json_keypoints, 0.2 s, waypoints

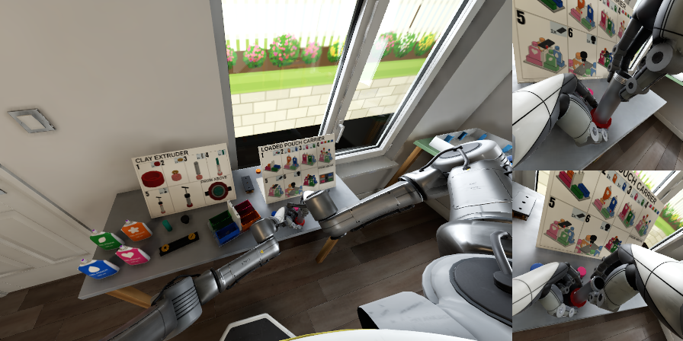R 497 -316 101, 0 0 -100, 89 -45 0, 21, tips 16 32 134, 26 70 135, 7 68 135, -11 47 60. L 501 -312 17, -21 -80 -57, -97 25 0, 26, tips 14 -20 134, 16 -75 135, 7 -48 68, -11 -47 60. Camera 135 -22 745, 71 -16 -69, -22 -98 0
{"right": {"points": [497.0, -316.0, 220.6, 479.1, -306.5, 100.5, 515.5, -325.2, 100.6], "thumb": [15.5, 32.0, 133.8], "index": [25.9, 69.8, 135.1], "middle": [6.9, 68.4, 135.2], "ring": [-11.0, 47.0, 60.4]}, "left": {"points": [526.1, -216.2, 85.0, 478.7, -305.8, 16.8, 523.0, -317.4, 16.7], "thumb": [13.5, -19.7, 133.8], "index": [16.0, -75.1, 135.3], "middle": [7.0, -48.3, 67.6], "ring": [-10.8, -47.0, 60.3]}}

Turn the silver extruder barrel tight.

{"right": {"points": [497.5, -316.1, 220.4, 486.8, -308.8, 100.4, 508.2, -322.9, 100.4], "thumb": [16.5, 64.9, 120.8], "index": [22.9, 52.7, 129.1], "middle": [6.0, 52.5, 128.1], "ring": [-11.0, 46.4, 60.3]}, "left": {"points": [525.8, -216.6, 85.8, 485.9, -307.6, 16.8, 515.5, -315.5, 16.9], "thumb": [13.0, -39.0, 129.9], "index": [19.4, -55.3, 130.5], "middle": [7.0, -48.4, 67.5], "ring": [-10.8, -47.1, 60.3]}}
